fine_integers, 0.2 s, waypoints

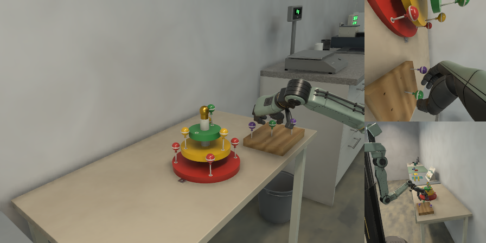R 481 125 113, 27 -69 -67, 93 36 0, 41, tips 19 26 149, 31 86 150, 8 86 150, -13 49 80. Camera -224 1068 547, 76 -55 -35, -60 -80 -6
48120,12480,11312,13483,19649,-5961,4076,1937,2616,14858,3095,8599,14988,811,8605,14998,-1340,4860,7970

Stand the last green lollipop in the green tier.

48699,10965,9835,13431,19624,-6018,3556,1937,2966,14858,3095,8248,14988,811,8204,14998,-1338,4860,7980
